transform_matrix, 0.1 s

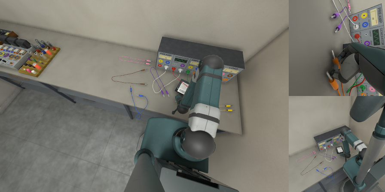R 438 -31 850, 25 -42 -87, 87 50 0, 3, tips 18 33 106, 18 59 108, 7 43 69. Base. Camera -2 189 1778, 40 11 -91, 26 -96 0
matrix: -0.435 0.866 0.247 0.438 0.756 0.500 -0.422 -0.031 -0.489 0.003 -0.872 0.850; gripper: 0.003; thumb: 0.018 0.033 0.106; index: 0.018 0.059 0.108; middle: 0.007 0.043 0.069
base: 0.000 0.000 0.000

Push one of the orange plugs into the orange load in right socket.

matrix: -0.368 0.917 0.151 0.430 0.850 0.398 -0.345 -0.026 -0.376 0.002 -0.926 0.849; gripper: 0.002; thumb: 0.018 0.033 0.105; index: 0.018 0.058 0.107; middle: 0.007 0.043 0.066
